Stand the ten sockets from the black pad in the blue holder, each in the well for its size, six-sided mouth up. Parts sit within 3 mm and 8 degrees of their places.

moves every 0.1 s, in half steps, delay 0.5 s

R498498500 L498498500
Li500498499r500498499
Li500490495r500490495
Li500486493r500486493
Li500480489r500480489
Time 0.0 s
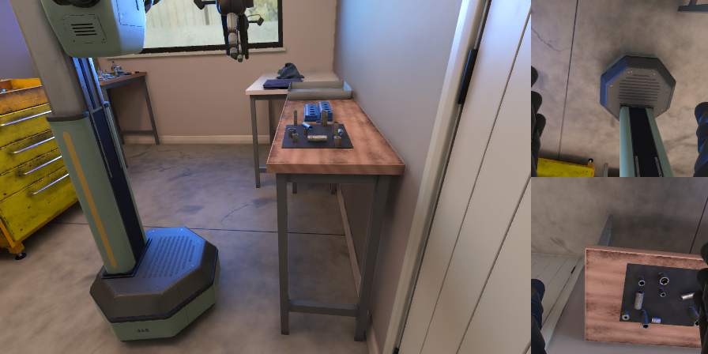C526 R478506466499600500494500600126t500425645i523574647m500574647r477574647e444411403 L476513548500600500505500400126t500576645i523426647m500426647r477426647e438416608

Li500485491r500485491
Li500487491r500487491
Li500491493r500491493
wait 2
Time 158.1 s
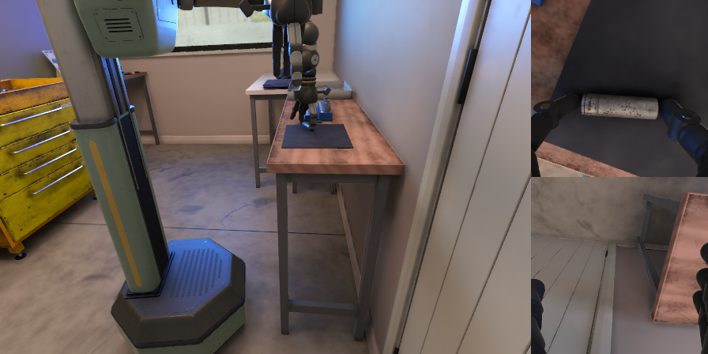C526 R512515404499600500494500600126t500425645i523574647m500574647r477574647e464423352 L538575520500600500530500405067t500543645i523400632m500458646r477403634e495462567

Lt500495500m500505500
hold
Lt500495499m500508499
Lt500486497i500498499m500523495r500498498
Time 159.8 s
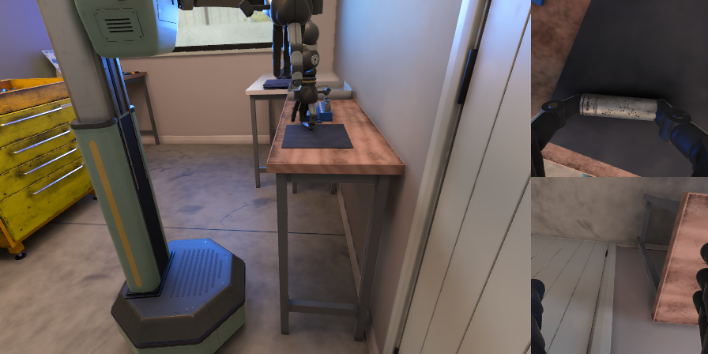C526 R512515404499600500494500600126t500425645i523574647m500574647r477574647e464423351 L537574520500600500530500405051t500534644i523413641m500465646r477415642e495462566

L488488510500438500500i500503501
L486490510500438500500i500504502
L486492510500436500500
L486494510500436500500
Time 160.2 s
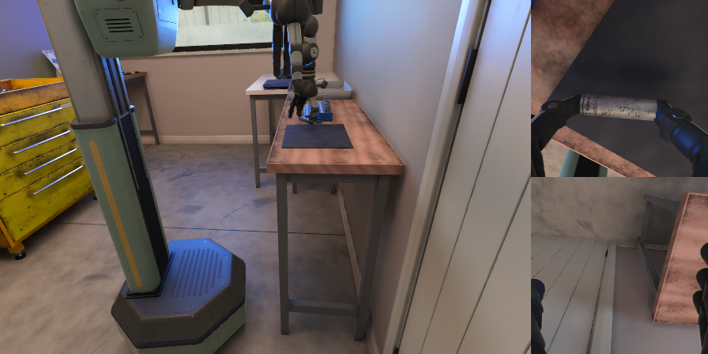C526 R512515404499600500494500600126t500425645i523574647m500574647r477574647e464423351 L536568521500600500549500413052t500535644i523416642m500465646r477422645e494460569

L488494510500438500500
L486496510502436500500e492504511
L486496510502436500500
L488496510500438500500
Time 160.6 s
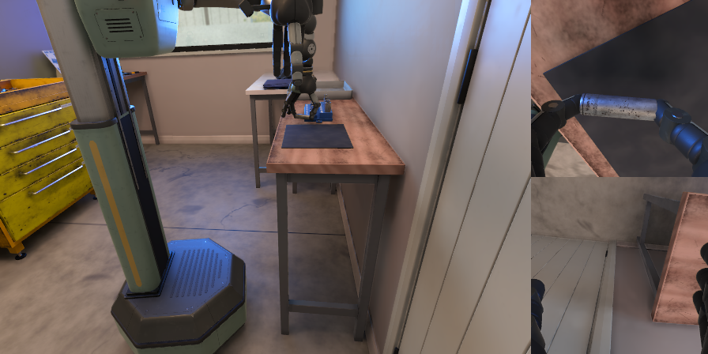C526 R512515404499600500494500600126t500425645i523574647m500574647r477574647e464423351 L534566523500600500583500445052t500535644i523420644m500465646r477423645e492462574

L486498510500438500500
L486498510500436498500
L486500510500436500500e494494509
L488500510500438500500e499490504
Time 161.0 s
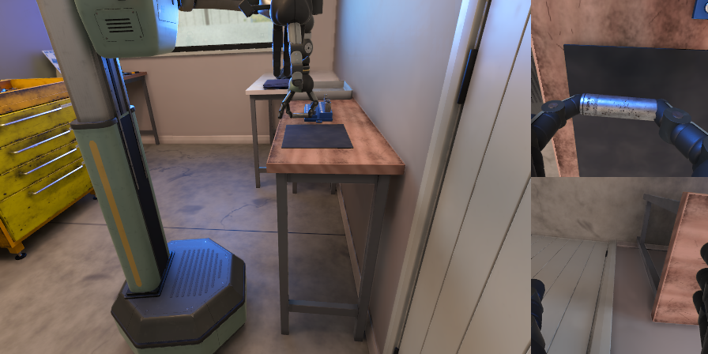C526 R512515404499600500494500600126t500425645i523574647m500574647r477574647e464423351 L532565525500600500599500489052t500535644i523421645m500465646r477423645e490464577

L488500510502438500500e495502507
L486500510500436500500e492512511
L486500510500436500500
L486504510500438500500e495504507
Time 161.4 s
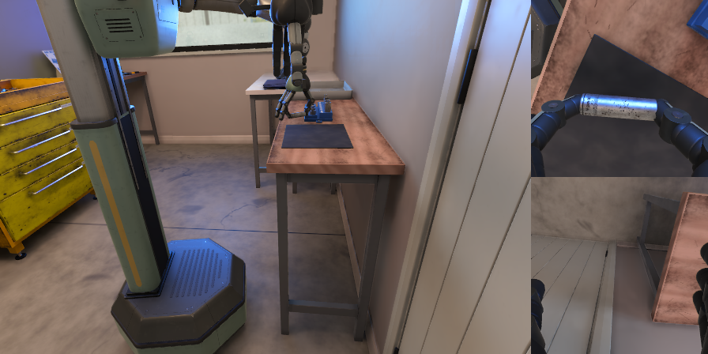C526 R512515404499600500494500600126t500425645i523574647m500574647r477574647e464423351 L529565527500600500593500536052t500535644i523421645m500465646r477423645e488466581

L488504510500436500500e497494506
L488504510500436500500e497496506
L486506508500436500500e492510509
L486508508500436500500
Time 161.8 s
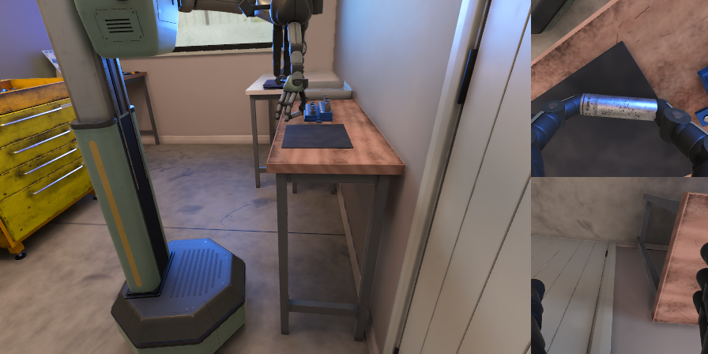C526 R512515404499600500494500600126t500425645i523574647m500574647r477574647e464423351 L527566529500600500566500575052t500535644i523421645m500465646r477423645e487466583

L486510510502436500500
L486512510502440500500
L488516508500446500500
L490520508500454498500
